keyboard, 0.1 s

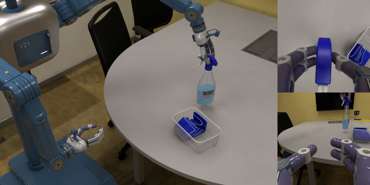R -210 985 1047, 66 0 75, 75 0 -66, 24, tips 0 -21 145, 12 20 146, -12 20 147. L 297 824 1319, 34 93 -16, -41 -1 -91, 20, tips 0 19 145, 12 -18 146, -12 -18 146. Camera 1109, -2 61 80, 100 3 0

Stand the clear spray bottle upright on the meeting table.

L> d1 f10 w1 x15
